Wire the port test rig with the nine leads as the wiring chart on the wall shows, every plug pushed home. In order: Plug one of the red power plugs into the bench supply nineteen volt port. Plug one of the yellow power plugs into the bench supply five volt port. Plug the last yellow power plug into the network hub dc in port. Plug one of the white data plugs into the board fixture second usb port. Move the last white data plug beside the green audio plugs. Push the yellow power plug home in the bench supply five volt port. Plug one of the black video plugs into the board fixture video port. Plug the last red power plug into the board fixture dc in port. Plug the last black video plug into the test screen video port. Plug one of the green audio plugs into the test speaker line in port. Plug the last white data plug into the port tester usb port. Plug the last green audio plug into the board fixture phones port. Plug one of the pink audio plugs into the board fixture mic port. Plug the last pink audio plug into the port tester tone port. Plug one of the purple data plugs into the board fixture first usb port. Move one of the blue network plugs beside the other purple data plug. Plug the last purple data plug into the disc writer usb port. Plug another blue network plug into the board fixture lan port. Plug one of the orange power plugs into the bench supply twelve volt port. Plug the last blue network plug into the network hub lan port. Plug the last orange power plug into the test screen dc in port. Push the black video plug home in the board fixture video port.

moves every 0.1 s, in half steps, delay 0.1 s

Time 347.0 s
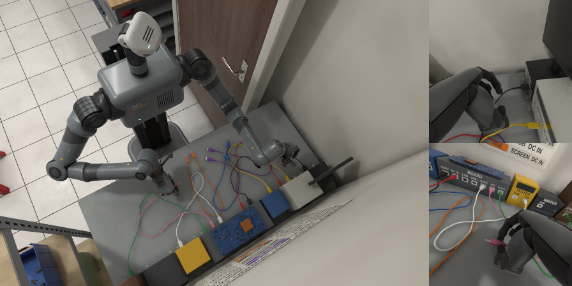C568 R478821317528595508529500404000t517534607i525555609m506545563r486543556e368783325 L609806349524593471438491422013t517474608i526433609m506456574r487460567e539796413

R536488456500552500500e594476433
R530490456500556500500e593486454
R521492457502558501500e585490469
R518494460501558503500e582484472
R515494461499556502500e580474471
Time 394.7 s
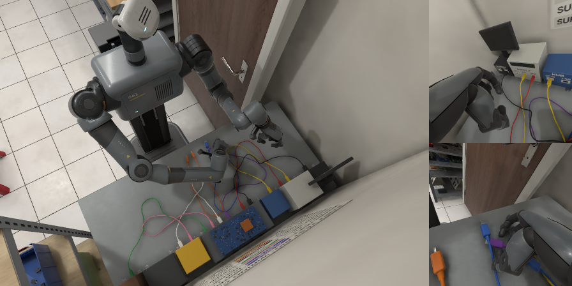C568 R523833369475597506544506590013t517526608i526566609m506544575r487540567e448760323 L579783361495599487401496512012t517474608i526434609m506456575r487460567e523788433

Ri500501501
Rt500502500i500499501
Rt500505500i500496500
Ri500495500
Ri500495500
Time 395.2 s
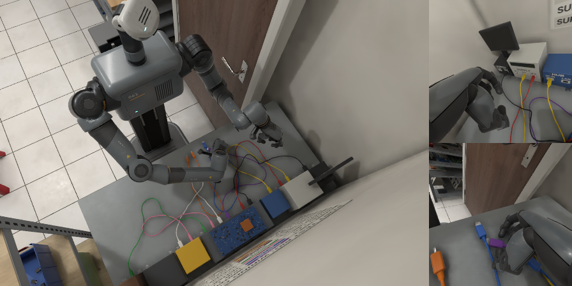C568 R523833369475597506544506590009t517529608i526564609m506544575r487540567e448760323 L579783361495599487401496512012t517474608i526434609m506456575r487460567e523788433

Ri500495500
Rt500501500i500495500
Rt500498500i500500501
Rt501507497i500493496m500500499r500500499
Rt503518491i499484489m500500497r500500497
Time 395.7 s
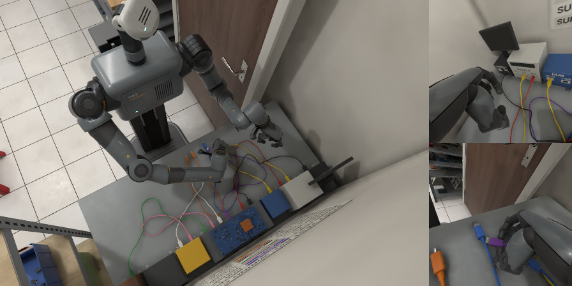C568 R523833369475597506544506590005t517530608i525559609m506544575r487540567e448760323 L579783361495599487401496512012t517474608i526434609m506456575r487460567e523788433

Rt504526485i498477482
Rm500500497r500500497
Rt504526486i498476483m500500497r500500497
Rt503522489i498479487m500500497r500500497
Rt503523487i498478485m500500497r500500497
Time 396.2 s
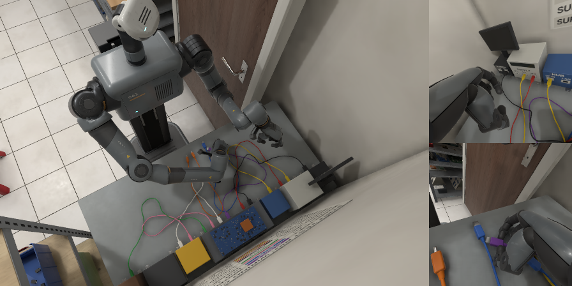C568 R523833369475597506544506590003t517532607i525558609m506544570r487540562e448760323 L579783361495599487401496512012t517474608i526434609m506456575r487460567e523788433

Rt504525485i498476482m500500497r500500497
Rt505527483i498475480m500500497
R497490497504496500500m500500497r500501497
R495476492507492498500m500500497
R489468485507486498500t505523486i498478483m500500497
